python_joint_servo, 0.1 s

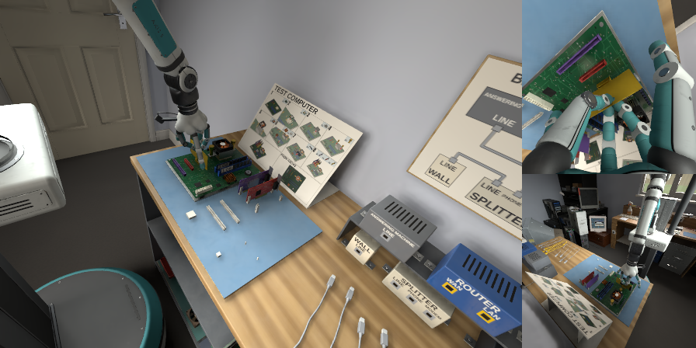R joints -11 26 122 -5 21 16, 541 89 88, 20 1 -98, 98 0 20, 0, tips 0 -4 145, 89 -29 145, 6 7 148, -6 7 147, -90 -29 145. Torso joints 672. Base. Camera 206 -556 581, 57 54 -62, 77 -62 17
arm.servo_j([-0.197, 0.461, 2.123, -0.089, 0.360, 0.279])
arm.gripper.move(0.000)
arm.move_thumb(0.000, -0.004, 0.145)
arm.move_index(0.089, -0.029, 0.145)
arm.move_middle(0.006, 0.007, 0.148)
arm.move_ring(-0.006, 0.007, 0.147)
arm.move_little(-0.090, -0.029, 0.145)
torso.move(0.672)
base.move(0.000, 0.000, 0.000)

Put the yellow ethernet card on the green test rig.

arm.servo_j([-0.196, 0.473, 2.123, -0.090, 0.348, 0.280])
arm.gripper.move(0.008)
arm.move_thumb(0.000, 0.013, 0.132)
arm.move_middle(-0.006, -0.007, 0.136)
arm.move_ring(0.008, -0.012, 0.131)
arm.move_little(-0.089, -0.029, 0.145)
